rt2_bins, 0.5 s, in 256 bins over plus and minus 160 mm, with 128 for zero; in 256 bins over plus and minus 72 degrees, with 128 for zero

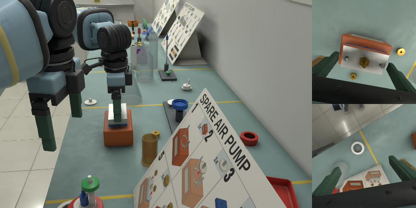R 456 63 207, 0 0 -100, 0 100 0, 110. L 475 356 99, 0 0 -100, -27 96 0, 110. Base. Camera 695 -375 494, -13 88 -45, 99 15 2

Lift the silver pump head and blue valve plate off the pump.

0 128 128 128 128 128 128 0 128 128 114 128 128 128 0 128 128 128
